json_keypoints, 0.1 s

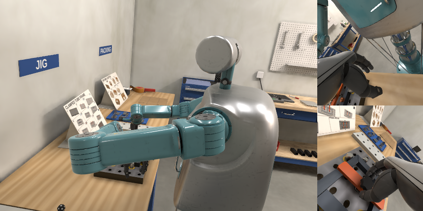R 545 -369 96, 0 0 -100, 35 -94 0, 43, tips 15 17 124, 24 75 126, 6 76 125. L 318 62 163, 0 -1 -100, 55 83 0, 54, tips 16 -12 125, 24 -80 125, 6 -81 125. Base. Camera -39 835 733, 33 -89 -30, -92 -37 10
{"right": {"points": [544.9, -369.4, 216.4, 534.0, -339.9, 96.4, 556.4, -399.0, 96.5], "thumb": [14.6, 17.3, 124.3], "index": [24.4, 75.0, 125.7], "middle": [6.5, 76.1, 125.5]}, "left": {"points": [318.3, 62.6, 283.1, 338.8, 92.5, 163.0, 298.2, 31.3, 163.3], "thumb": [15.7, -12.2, 124.6], "index": [23.6, -80.4, 125.5], "middle": [6.3, -81.1, 125.5]}, "base": [0.0, 0.0, 0.000]}

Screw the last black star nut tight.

{"right": {"points": [545.1, -369.6, 216.6, 533.5, -338.0, 96.6, 557.4, -401.2, 96.7], "thumb": [14.7, 14.9, 124.3], "index": [24.0, 78.0, 125.7], "middle": [6.4, 78.4, 125.4]}, "left": {"points": [318.4, 62.6, 283.1, 339.0, 92.6, 163.0, 298.2, 31.2, 163.3], "thumb": [15.5, -12.4, 124.6], "index": [23.6, -81.1, 125.5], "middle": [5.8, -81.2, 125.4]}}
